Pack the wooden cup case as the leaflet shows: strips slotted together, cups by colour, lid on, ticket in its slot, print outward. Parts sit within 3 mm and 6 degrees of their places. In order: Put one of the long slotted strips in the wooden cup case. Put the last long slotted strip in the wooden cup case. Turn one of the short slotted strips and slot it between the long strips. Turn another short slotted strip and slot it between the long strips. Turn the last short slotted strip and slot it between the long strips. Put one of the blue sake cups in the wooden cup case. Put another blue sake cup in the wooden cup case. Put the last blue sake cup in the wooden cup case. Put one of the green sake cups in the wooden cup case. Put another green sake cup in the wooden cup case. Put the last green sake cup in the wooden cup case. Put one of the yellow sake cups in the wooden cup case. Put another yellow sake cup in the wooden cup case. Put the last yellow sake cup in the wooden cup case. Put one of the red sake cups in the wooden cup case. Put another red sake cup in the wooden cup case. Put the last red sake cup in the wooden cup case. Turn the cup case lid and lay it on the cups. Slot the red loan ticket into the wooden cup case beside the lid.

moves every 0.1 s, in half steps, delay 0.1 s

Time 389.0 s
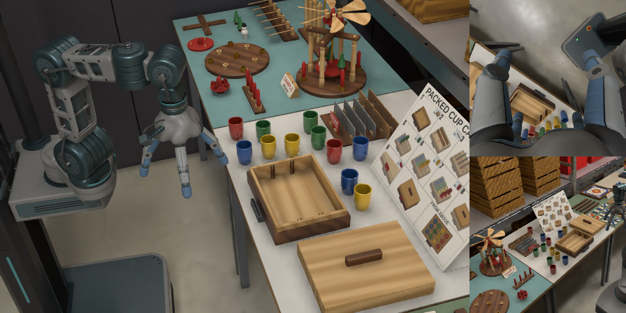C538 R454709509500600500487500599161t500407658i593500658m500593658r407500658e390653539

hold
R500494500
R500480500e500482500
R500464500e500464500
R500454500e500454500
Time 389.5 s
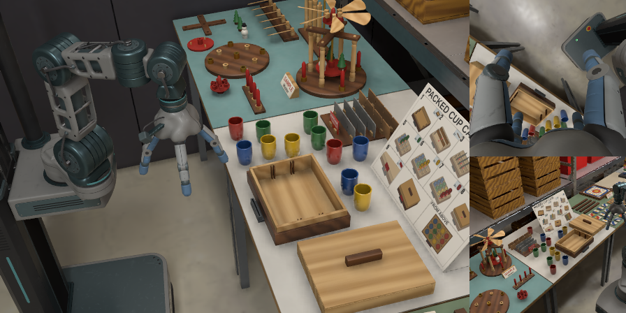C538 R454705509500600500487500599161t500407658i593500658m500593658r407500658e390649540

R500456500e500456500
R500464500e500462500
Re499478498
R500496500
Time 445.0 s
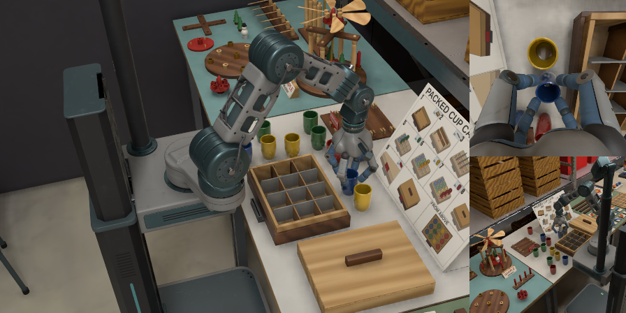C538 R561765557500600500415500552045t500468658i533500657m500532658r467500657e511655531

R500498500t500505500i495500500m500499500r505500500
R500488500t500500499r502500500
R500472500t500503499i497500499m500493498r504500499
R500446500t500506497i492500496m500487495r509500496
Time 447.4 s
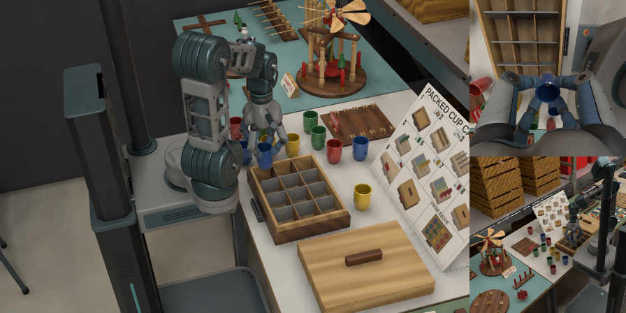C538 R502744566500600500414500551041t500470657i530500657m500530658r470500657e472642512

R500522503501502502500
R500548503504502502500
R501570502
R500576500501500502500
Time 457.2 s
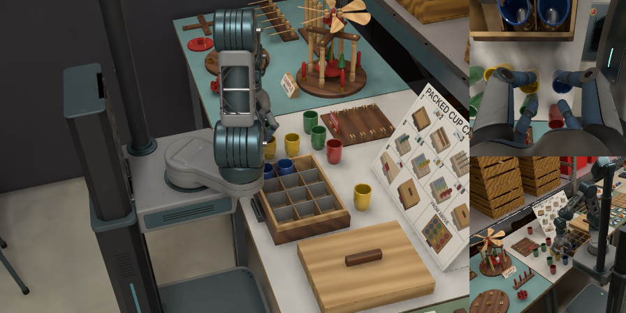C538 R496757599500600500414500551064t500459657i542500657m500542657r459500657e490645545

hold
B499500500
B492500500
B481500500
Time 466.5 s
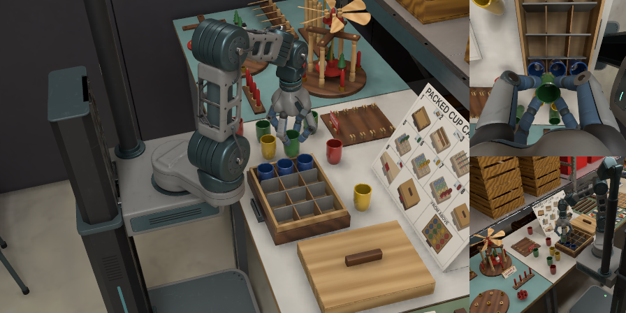C538 R519742570501600501414500552043t500470657i529500657m500532657r470500657e476642519

R440504412
R452508428498500501500e441498453
R464512449e454498474
R479508473
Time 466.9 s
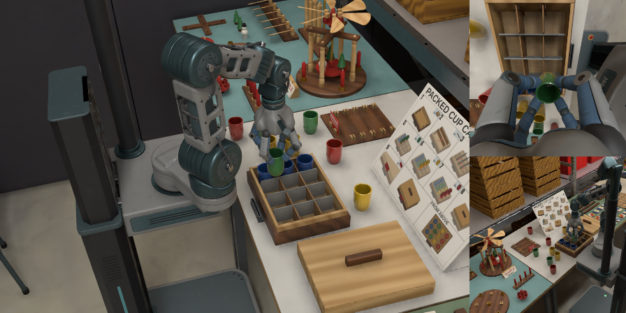C538 R508744554500600500414500551043t500470657i529500657m500532657r470500657e463642508

hold
hold
hold
hold
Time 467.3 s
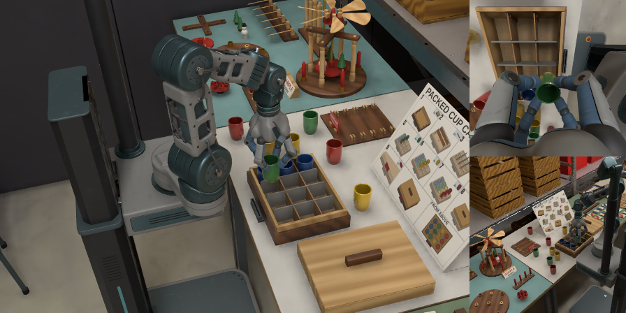C538 R506744552500600500414500551043t500470657i529500657m500532657r470500657e462642508

R502522499
R502548499
R502570499e525504539
R500576500502500499500e529510546
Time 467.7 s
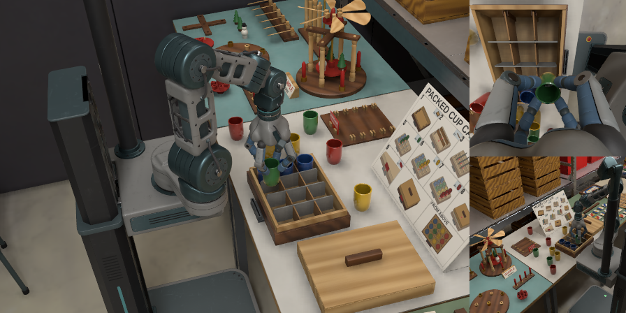C538 R506751551500600500414500551043t500470657i529500657m500532657r470500657e466642513

R497566500e530512538
R500546500e522510526
R502524499e510506512
R499508498e501502504
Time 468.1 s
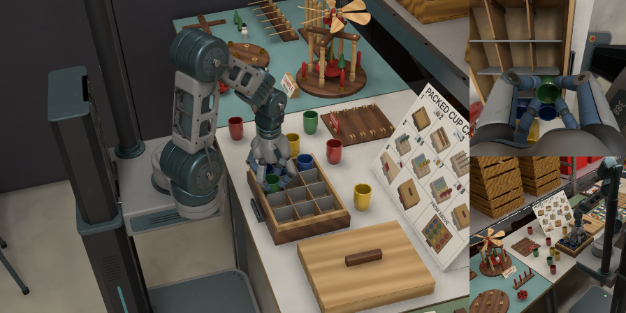C538 R506763551500600500414500551043t500470657i529500657m500532657r470500657e471644519

hold
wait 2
R500500500t500503499i493500498m500493498r507500498
R500498500t500499500i500500501m500500501r499500500
Rt500498500i502500500m500502500r498500500
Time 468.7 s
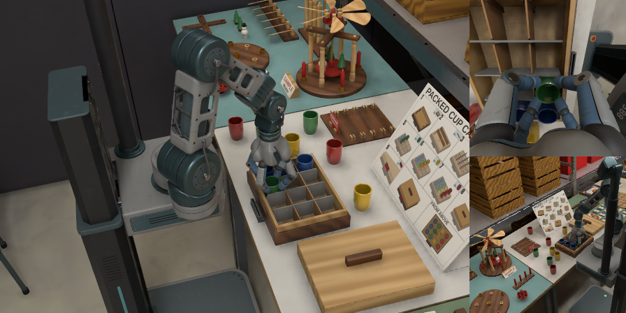C538 R506763551500600501414500551044t500469657i530500657m500532657r469500657e471644519

R501496502t500496500i504500500m500504500r496500500
R500478506t500491500i511500499m500509499r490500499
R499458514t500491501r490500500
R498448544m500505500r493500500
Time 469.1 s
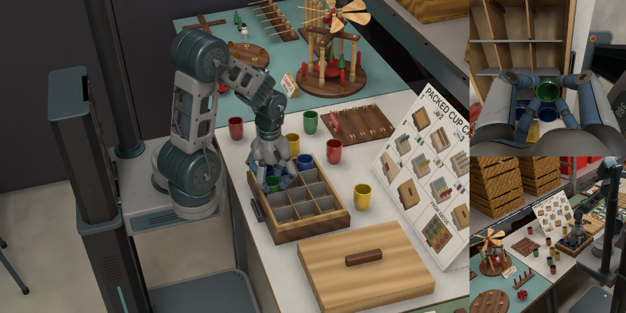C538 R506760552500600501414500551056t500463657i536500657m500538657r463500657e469643517

R497454574i503500500
R498470596
R496484606
R496494609
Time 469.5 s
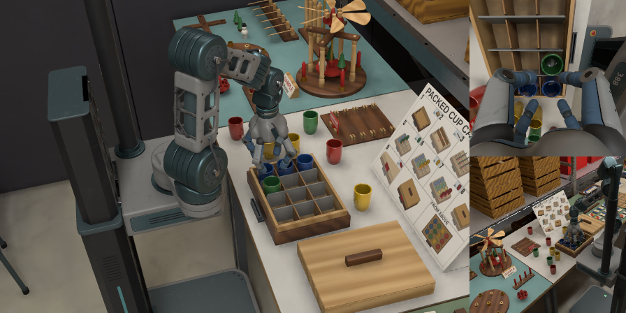C538 R506752568500600501414500551064t500459658i541500657m500541657r459500657e473643523

R497500610500500500500
R497502610e534522576
R497500610
R493500609
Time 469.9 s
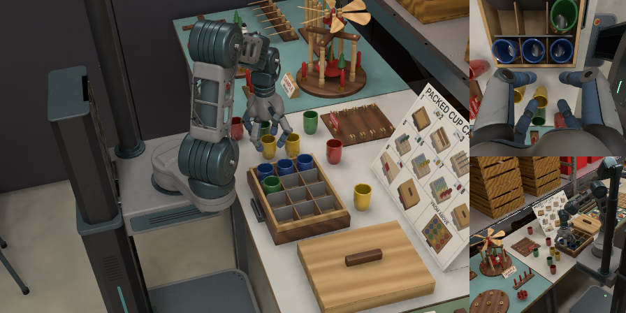C538 R505752591500600500414500551064t500459658i541500657m500541657r459500657e481647538

R496502609
R497506608
R497512600500500500500
R497524576
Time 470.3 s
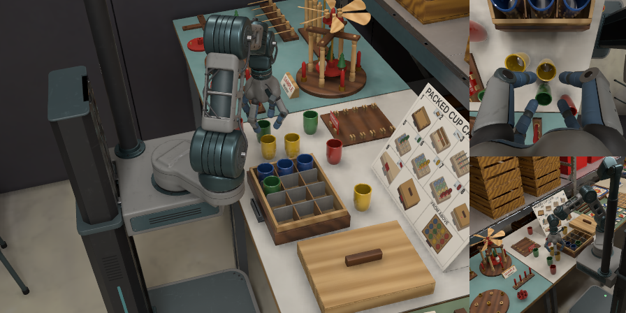C538 R504753613500600500414500551064t500459658i541500657m500541657r459500657e487653556

R499530548
R500522521
hold
hold
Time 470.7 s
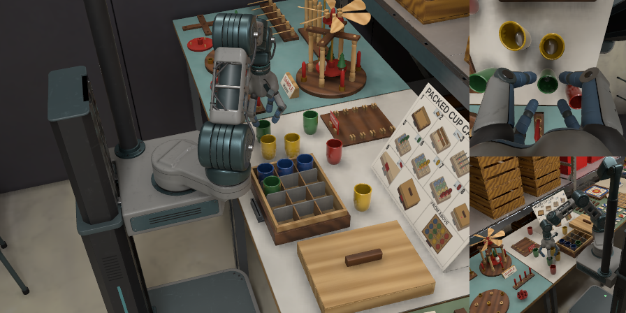C538 R504758623500600499414500551064t500459658i541500657m500541657r459500657e489656563

hold
hold
R500516500t500505500i496500500m500495500r505500500e497510500
R499534498
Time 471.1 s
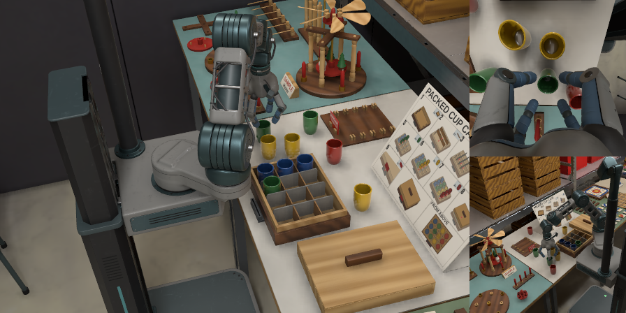C538 R504758623500600500414500551064t500459658i541500657m500541657r459500657e488657562

R499540498501498502500t500505500i496500500
R502534499t500505500i496500500m500495500r505500500
R502520499t500505500i496500500m500496500r504500500
Rt500505500i496500500m500496500r504500500
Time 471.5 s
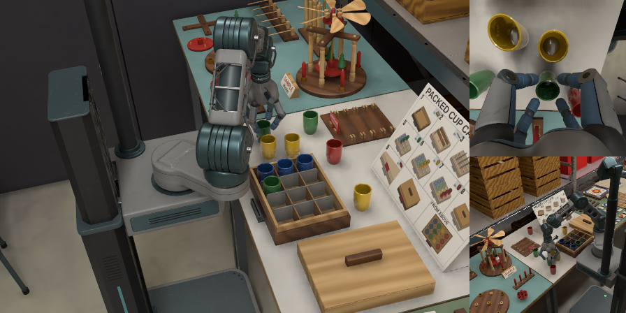C538 R504765622499600500414499551051t500466658i536500657m500535657r465500657e489659565

Rt500505500i496500500m500496500r504500500
R500498500t500503500i496500500m500496500r504500500
R500488500t500500499i496500500m500501500r504500500
R500472500i496500500r505500500
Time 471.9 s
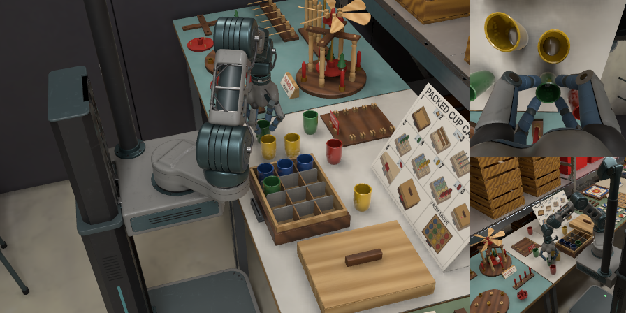C538 R504765622500600500414499551045t500469658i532500657m500533658r469500658e489659564

R500446500t500502499i501500500m500498499r501500500
R502424496t500506499i495500498m500492498r506500498
R510414478t500509498i489500496m500486496r511500496
R522418455t500510497i485500495m500484495r514500494
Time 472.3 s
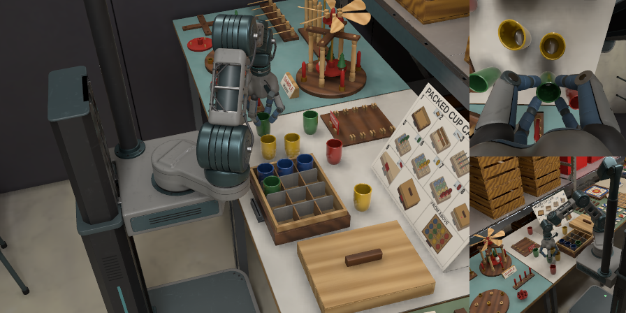C538 R504751621500600501414499551043t500470657i531500657m500532657r470500658e488653558

R537442426t500510496i486500495
R545468408
R550488399
R550496399
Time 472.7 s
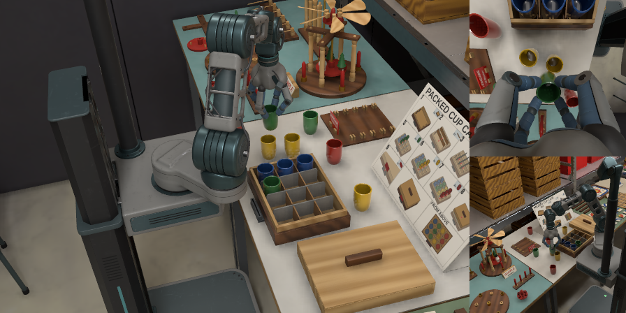C538 R512742606500600501414499551042t500471657i531500657m500532658r471500657e486648543

R550500399e485494442
R552500400499502498500
R550500399
R552500400
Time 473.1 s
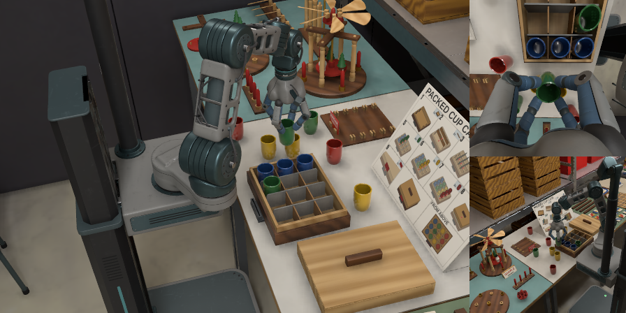C538 R524742582500600501414500551042t500471657i531500657m500532658r471500657e483646531

R549500400
R545502406
R539508422
R528512444
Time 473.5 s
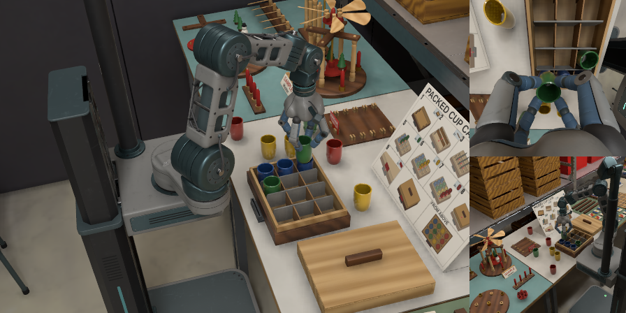C538 R532743564500600501414500551042t500471657i531500657m500532658r471500657e482645523

R514508470
R505502490
hold
hold
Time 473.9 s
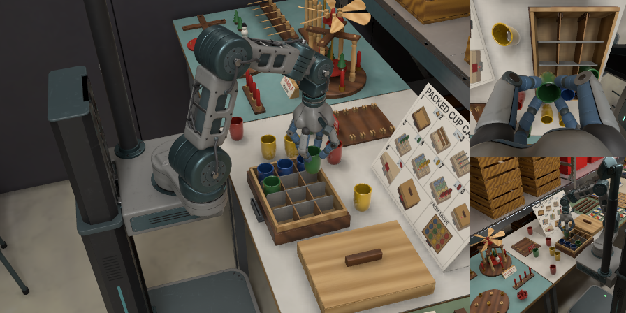C538 R535744559500600500414500551042t500471657i531500657m500532658r471500657e483646522

hold
R503522500500500503500
R503548500501498507500
R503570500
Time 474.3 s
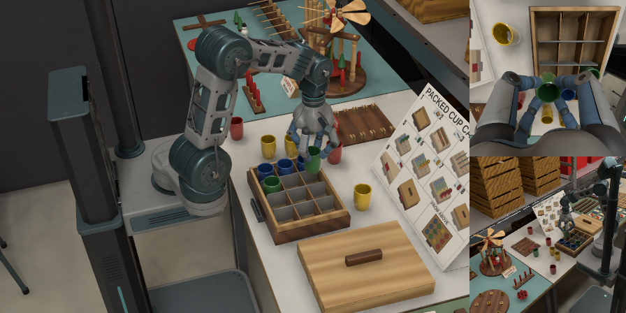C538 R535747559499600500414499551042t500471657i531500657m500532658r471500657e486647524

R502574499e534526521
R500564500e521524516
R500546500
R500522500
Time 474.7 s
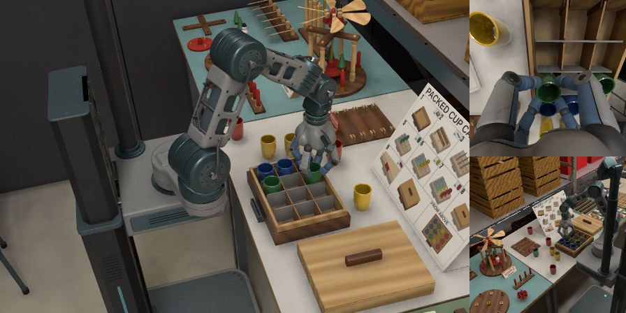C538 R536762559497600500414497551042t500471657i531500657m500532658r471500657e492652528

hold
hold
R500500500
hold
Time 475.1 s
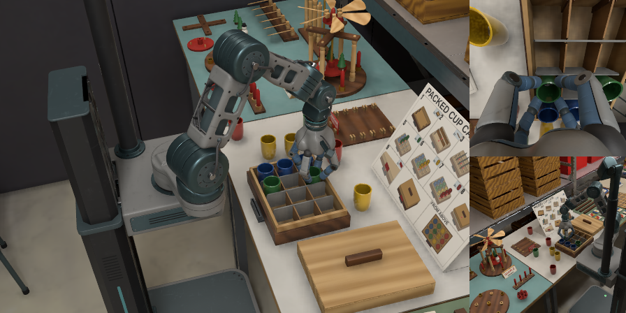C538 R536763559497600501414497551043t500471657i531500657m500532658r471500657e492652528

Rt500505499i493500498m500492498r506500498
Rt500501500i501500500m500501500r501500500
R500498500t500498500i502500500m500502500r498500500
Rt500496500i504500500m500504500r496500500
R500488503t500489500i510500500m500510500r489500500
R499466508t500489500r489500500
R502452530t500492500i506500500m500505500r492500500
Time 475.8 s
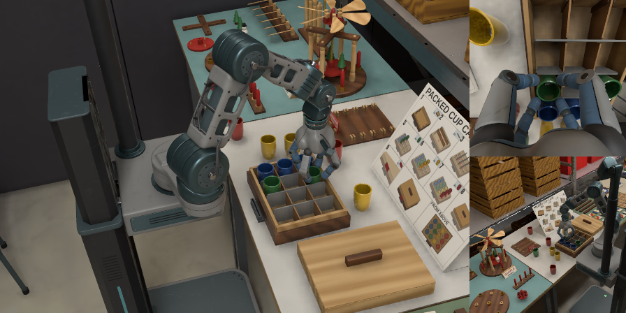C538 R536760560497600501414497551061t500461658i539500658m500541658r462500658e491651527

R505450561t500497500
R509464590
R510480604
R510492610499500498500
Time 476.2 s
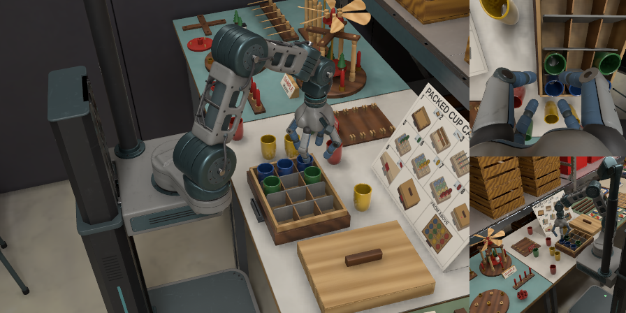C538 R538752579497600500414497551065t500458658i541500658m500542658r459500658e493650534

R510498610
R509500611
R510500610500500497500e529526570
R510500610e526534573
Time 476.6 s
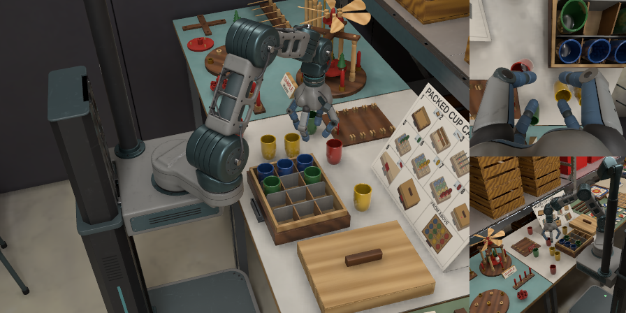C538 R539752599498600500414499551065t500458658i541500658m500542658r459500658e500655549

R509500611e527532574
R509504608502500499500
R510510607500500497500
R509518590
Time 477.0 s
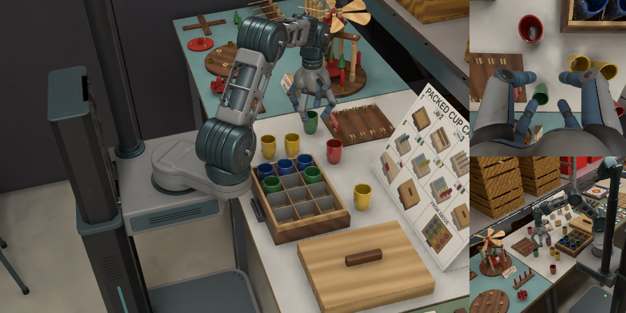C538 R541753622499600499414500551065t500458658i541500658m500542658r458500658e506662566

R505528564
R503528534
R503514513
R501502502
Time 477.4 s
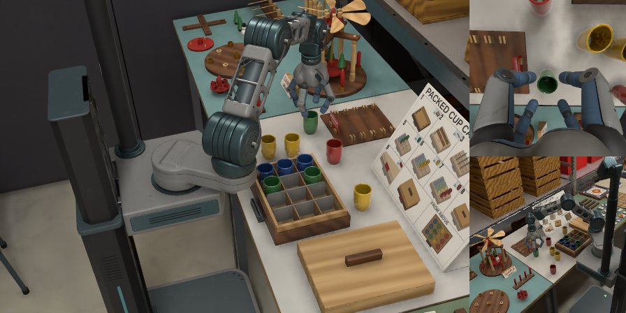C538 R542757631500600499414500551065t500458658i541500658m500542658r458500658e508666574

hold
hold
R500518500502500499500t500505500i495500500m500494500r505500500
R499536498503500500500
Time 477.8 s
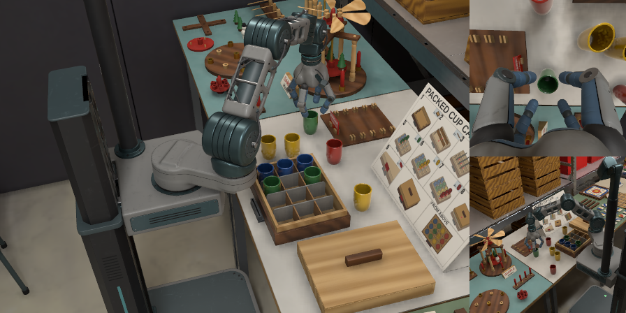C538 R542758631500600500414500551064t500459658i541500658m500541658r459500658e508666574

R500542497t500505500i495500500m500494500r505500500
R500534497t500505500i495500500m500494500r505500500
R500520500t500505500i495500500m500494500r505500500
Rt500505500i495500500m500494500r505500500
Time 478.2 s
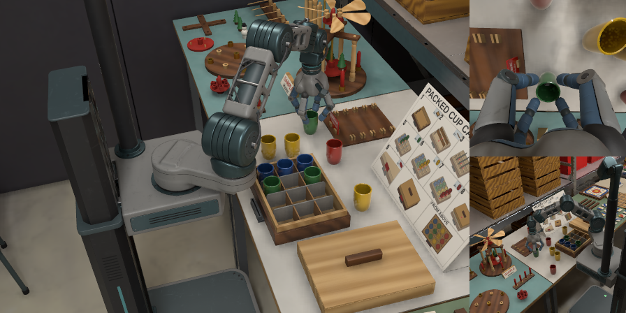C538 R542766631500600500414499551049t500466658i534500658m500534658r466500658e510669575

Rt500505500i495500500m500494500r505500500
R500496500t500505500i495500500m500498499r505500500
R500488500t500500499i495500500r502500500
R500474500t500503499i496500499m500493498r504500499
